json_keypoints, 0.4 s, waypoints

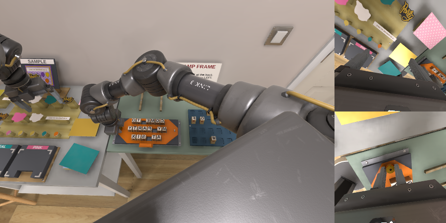R 549 3 39, 18 -11 -98, 85 -49 21, 24. L 700 236 206, 1 0 -100, -10 -100 0, 110. Base. Head -28 55. Camera 113 -34 717, 50 -27 -82, -47 -88 0
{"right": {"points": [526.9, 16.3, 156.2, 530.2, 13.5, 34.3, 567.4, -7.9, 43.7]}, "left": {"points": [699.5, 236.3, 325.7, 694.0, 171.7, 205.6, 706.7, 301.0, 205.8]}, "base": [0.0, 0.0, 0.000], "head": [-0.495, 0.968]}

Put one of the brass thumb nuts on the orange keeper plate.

{"right": {"points": [527.2, 16.3, 155.3, 524.1, 17.2, 31.7, 574.0, -11.5, 44.4]}, "left": {"points": [700.1, 236.4, 325.2, 694.5, 171.8, 205.2, 707.2, 301.1, 205.3]}}
